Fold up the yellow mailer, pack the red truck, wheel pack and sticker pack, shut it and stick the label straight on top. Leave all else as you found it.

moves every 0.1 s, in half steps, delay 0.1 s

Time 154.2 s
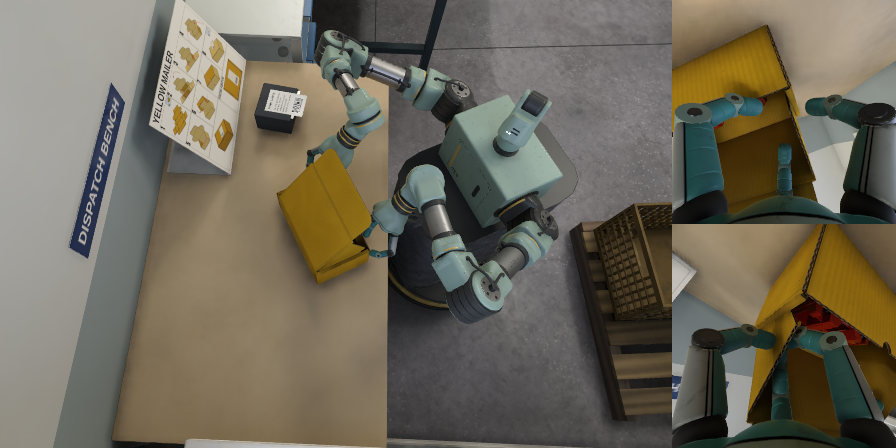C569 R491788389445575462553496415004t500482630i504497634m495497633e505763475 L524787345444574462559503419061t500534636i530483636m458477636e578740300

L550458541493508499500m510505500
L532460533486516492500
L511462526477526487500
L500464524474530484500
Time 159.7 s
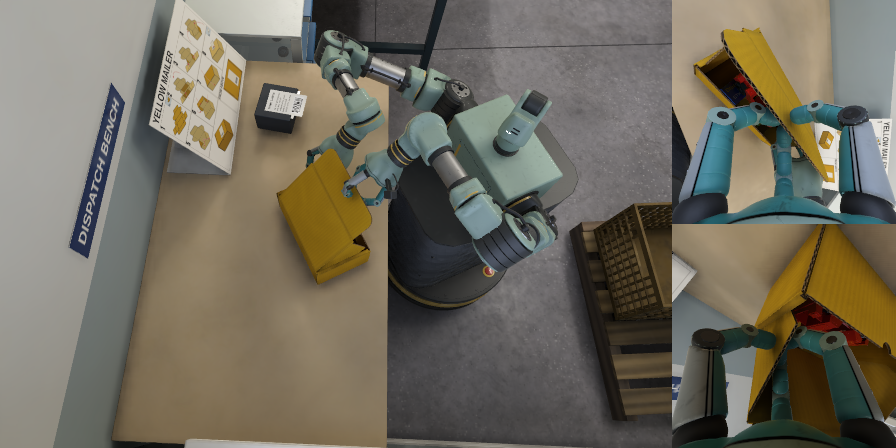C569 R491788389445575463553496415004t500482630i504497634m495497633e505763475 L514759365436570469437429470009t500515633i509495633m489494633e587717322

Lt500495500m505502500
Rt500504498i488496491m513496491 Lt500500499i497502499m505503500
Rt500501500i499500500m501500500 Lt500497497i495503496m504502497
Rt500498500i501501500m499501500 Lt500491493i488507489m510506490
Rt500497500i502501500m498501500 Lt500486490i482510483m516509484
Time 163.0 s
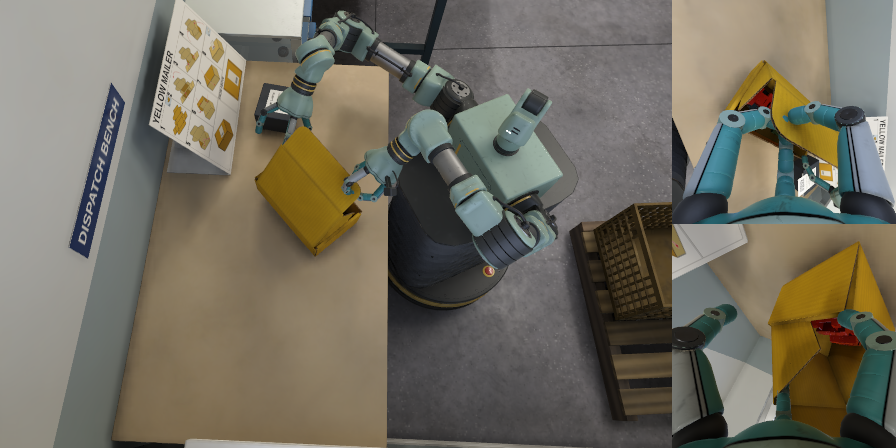C569 R468774409461574444587509451121t500435647i556540645m437533645e512769496 L514758366434569469438428470001t500514634i501498632m492498632e587716323

R466490381505450510500i508482500m500490500
R475494368506450508500i508486499m500498500 Lt500482487
R486496359507450510500i508490499m499503500
R497498353507450510500i505497499m497506499 Lt500481486
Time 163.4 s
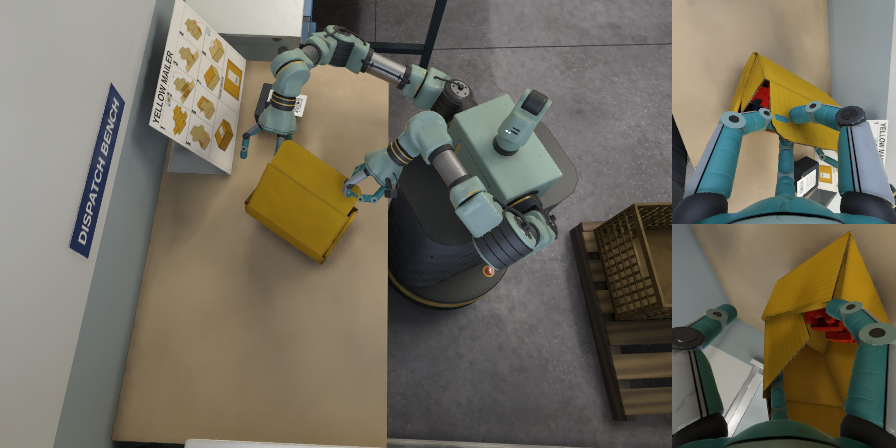C569 R462772392474574438596514476109t500435647i559522647m443520647e506766480 L514758365435569468438428468003t500515635i500497632m490498632e587716322

R510502351507450510500i504503500m495506499
R518506351507452507500i503507500m494506498
R526512357507452507500i503508500m491504498
R533516364507452507500i504509499m491505497 Li492516485
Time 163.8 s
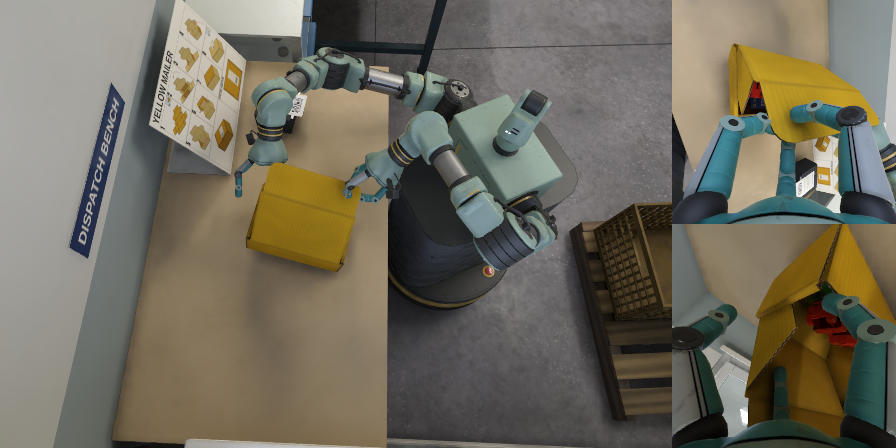C569 R461774369489575435598519505109t500435647i560518647m446526648e503763459 L515758364435569467439428467008t500516636i496492631m490500632e587716322

R539524375509452508500i505509499m491506497 Li495518487
R547530388509454508500i506509498m491507497
R554538406510454507500i506509498m491506497 Li499522488m524506481
R559544427510454507500i506509498m491505497
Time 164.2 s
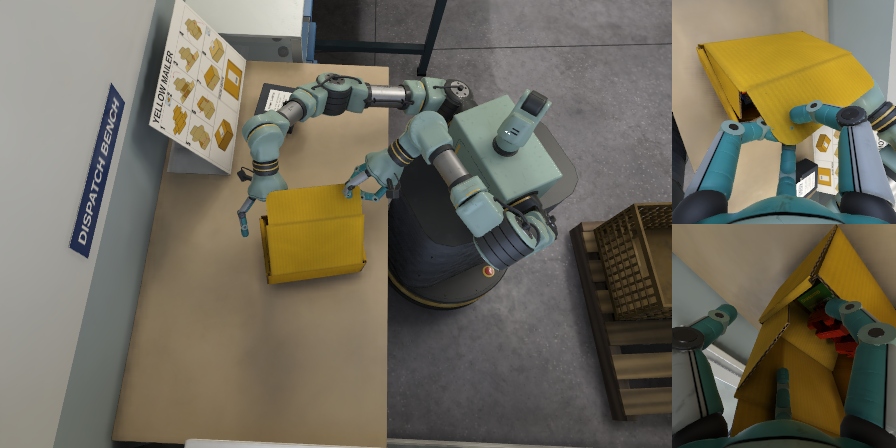C569 R466778350504577436592522531111t500435647i558525647m445531647e504762437 L515758364436569467439428467014t500516635i491487629m487500634e587716323

R555542447510460507500i508507498 Lt500482488i501525489m525507478
R540526469506474505500i508508498m494503498
Ri508508498 Li503526491m526506477
Rm497501499
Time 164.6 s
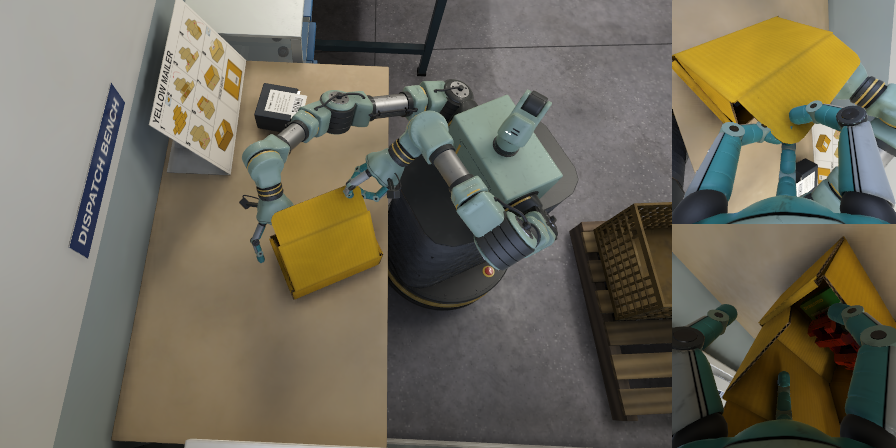C569 R474784341516579441582523552115t500435647i555529647m440534645e507763426 L515758364436569467439428467014t500515634i489486628m487500635e587716323

Ri509509498 Lt499482489i504527491m526506476
Rm498500500
R508504497i510509497m499500500 Li505528491m527506475
R499502510501508501500i511509497m499499501 L499504501
R487500523500516500500i511510497m500499501 L500500500
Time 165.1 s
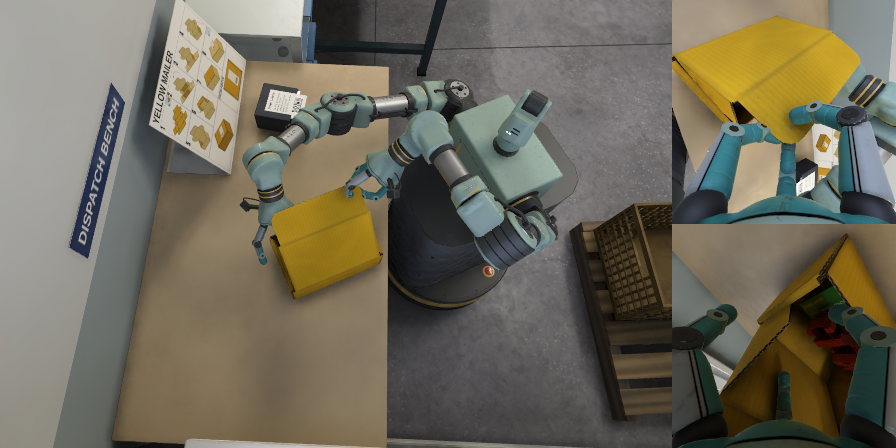C569 R474784340517579441581523554115t500435647i555531647m440535645e507763426 L515758364436569467439428467014t500515634i489486628m487500635e587716323

R480500536500524500500m501498501 Lt499483490i506529491m527506473
R480502542500528500500i511509497 L500502500
R483502545503530500500m501498500
R486502547503532500500m500498500 L501504499
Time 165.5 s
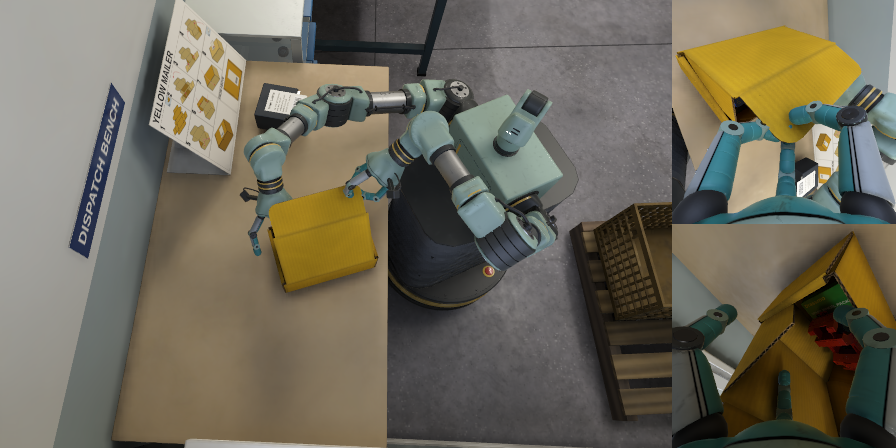C569 R471784345510578438587524544117t500435647i557535646m442534647e504764433 L515757364435569468439428468011t500515633i492487629m489500634e588716322

R486502550503534500500i510505498 Lt499484491i503529489m526506473
R487502556501534499500i509504498
R490502558501536499500i509503498 L501504499t499484492i500528487
R491504563501538499500i508502498
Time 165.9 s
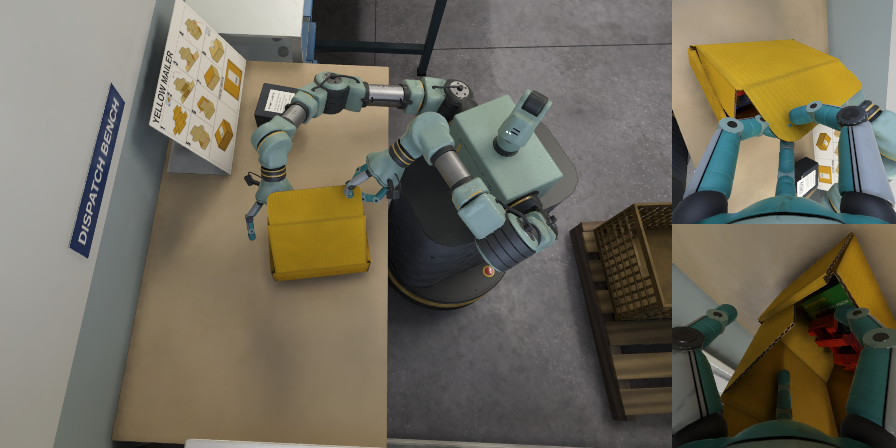C569 R468784353499578438593523528117t500435647i558536646m443533647e502766444 L515757364435569468439428469008t500515633i496489631m491499633e588716322

R494504565501540499500i508501498 L503504497
R496504567501540499500i507501498m499499500
R500502568500542500500i507500498
R504502569500542500500 L503506497
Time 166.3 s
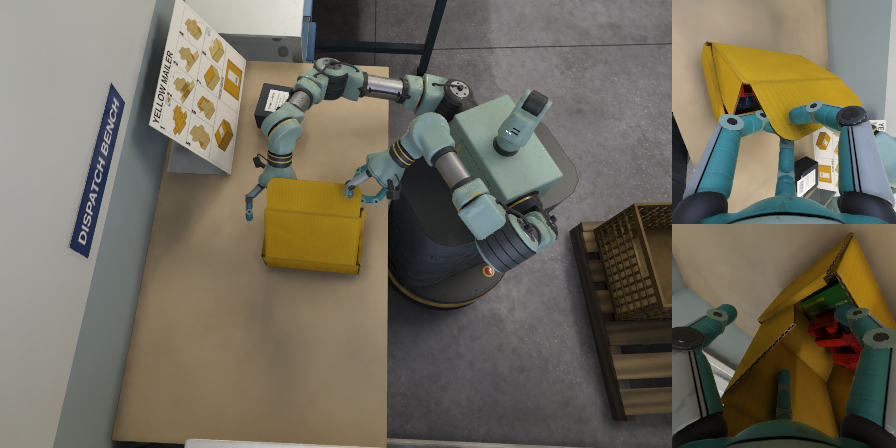C569 R466784363486579440597523507116t500435647i558536646m443533647e501767455 L515757364434569469439427469004t500515634i499493632m493500632e588716321

R510502572500544500500i507499499 L503504494t500483490i487514484m518506484
R514502573500544500500i507499499
R518502571500544500500i507498499 L503504494
R523502570500544500500 L503504494
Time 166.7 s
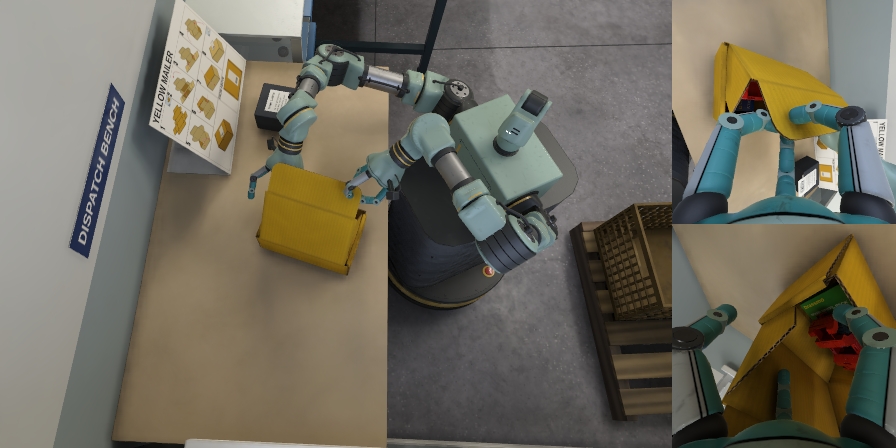C569 R467784374472579445596523484115t500435647i557534647m444532647e503766467 L515757364435569469438428470003t500515635i500494632m492500632e588716321

R527502568500542500500m498499499
R529500565500542500500
R534502564501542499500 L503504494
R536500561501542499500m499500500 L501504493
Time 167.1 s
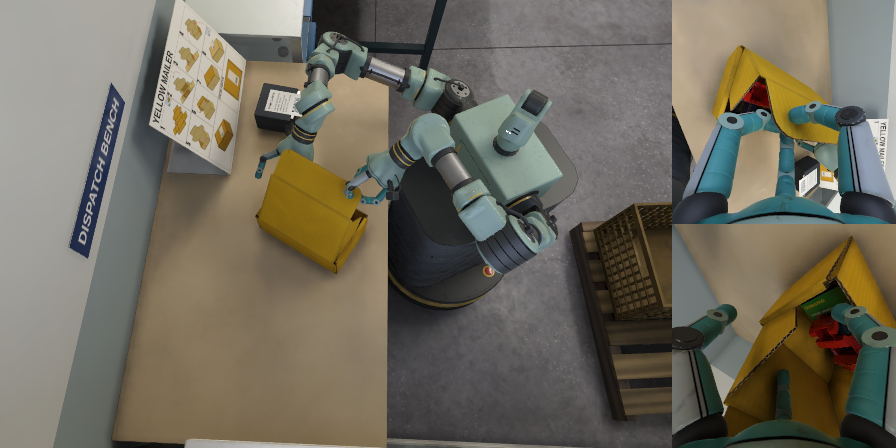C569 R471784385460578453590523462114t500435647i557533647m443532646e505765476 L515757363435569469437428470003t500515635i500494632m492500632e588716320

R539500555503540500500i506500499
R542500552501540501500m499501500
R543500548501538501500 L501504493
R543500545500536500500
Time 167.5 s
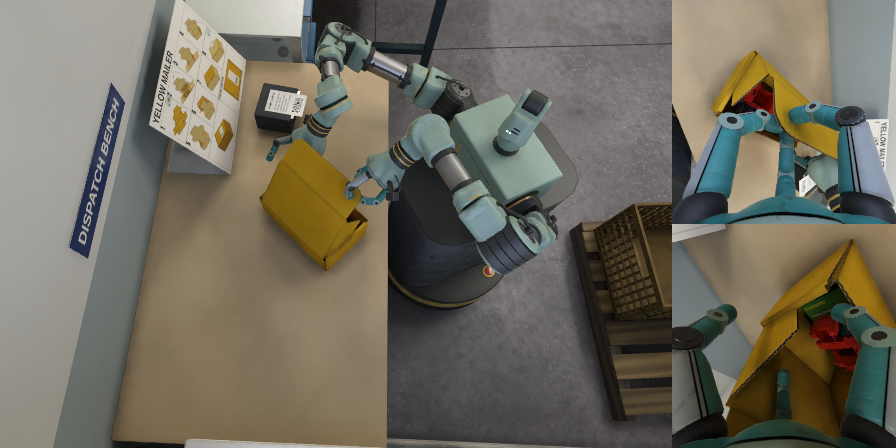C569 R476784395450579463579523443115t500435647i557532647m443532646e507762481 L515757363435570469437428470003t500514635i500494632m493500632e588717320

R544500541500534500500i506501498
R545500536501532499500i507501498m501500500 L501504493
R544500532503530500500
R542500528503528500500
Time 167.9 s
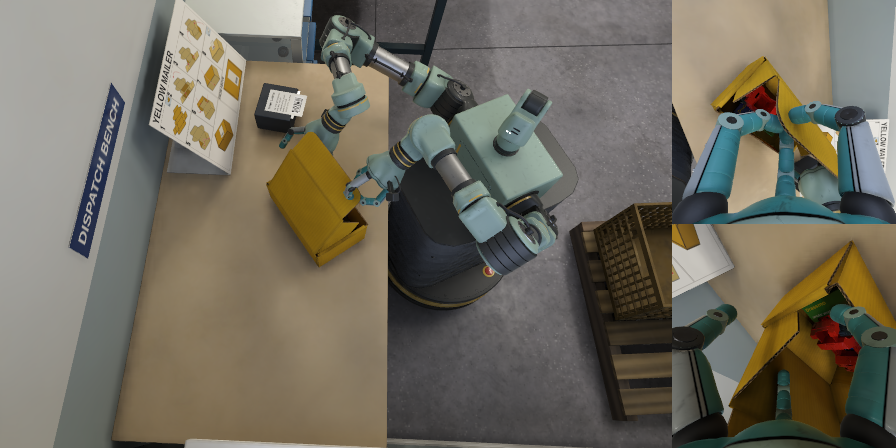C569 R482784401444579473566522428114t500435647i556532647m443533646e509759484 L515757363435570469437428470003t500514635i500494632m493500632e588717320

R541500524503526500500i507502499
R536500520500522500500i507502499
R527500514500516500500 L501502496i487514484
Lt500482486
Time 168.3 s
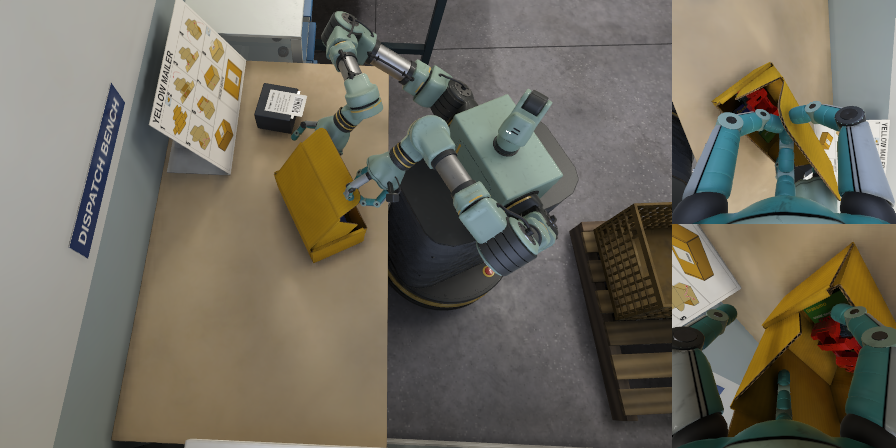C569 R488784406441579482555522420114t500435647i557532647m443533646e511755483 L515758362435570469437428470003t500515635i500494632m493500632e588717320

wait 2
Lt500482487
hold
R501496499t500505500i495497500m505497500
R497490500500500500500i492495500
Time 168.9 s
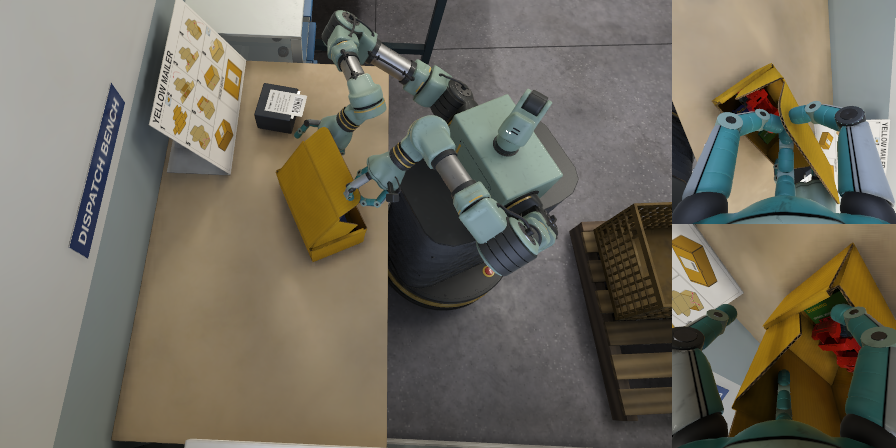C569 R489784407441579483553522418114t500435647i556532647m444533646e511754483 L515758362435570469437428470003t500514635i501494631m493500632e588717319

R500480503i496498500m505497500
R513470507t500502500i496498500m505497500
R532462513i497499500
R553458519t500502500
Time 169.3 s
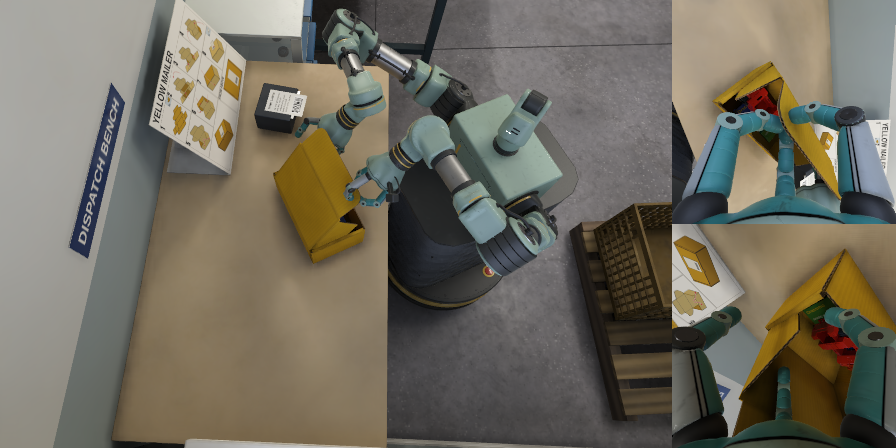C569 R490782407441579483552522418101t500440647i550529647m450529646e512753483 L515758362435570469437429470003t500514635i501494631m493500632e588717319

R568456527t500503500
R576458530t500501500i499499500m502499500
R575460537t500505500i492495500m509495500
R570462545t500502500i500499500m500500501
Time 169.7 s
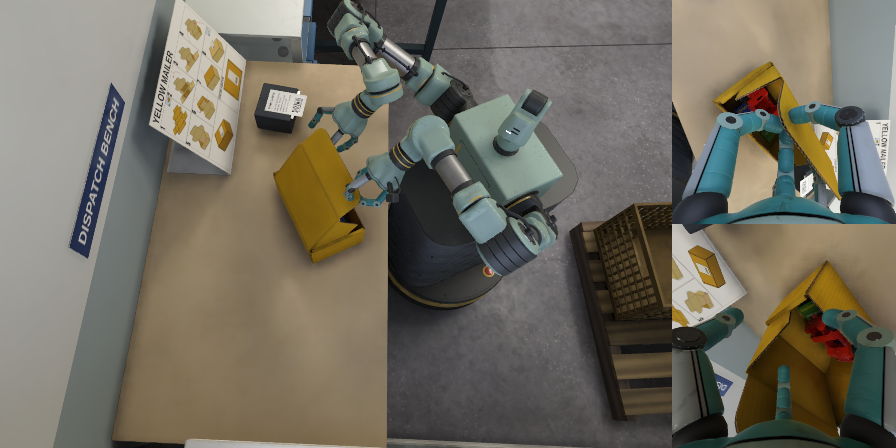C569 R500775412440578483553522418096t500442647i548528647m452528646e515748486 L515758362435570469437428470003t500514635i501494631m493500632e588717319

R553468543t500502500i501501500m498501500
R532478530i504502500
hold
hold
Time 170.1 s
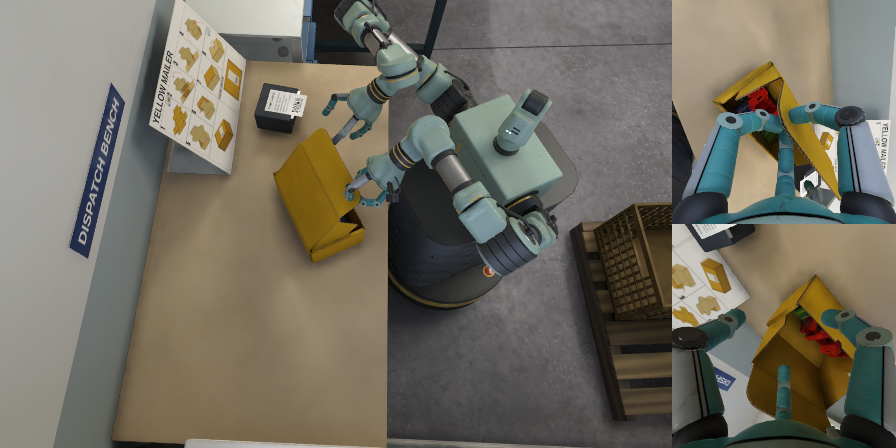C569 R507771418440578483553522418094t500444647i547527647m452528647e520744491 L515758362436570469437429470003t500514635i501494631m493500632e588717319

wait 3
R504496498
hold
hold
R514456505500490500500t500492500i507504500m493504500 Lt500484488i488511486m515506486
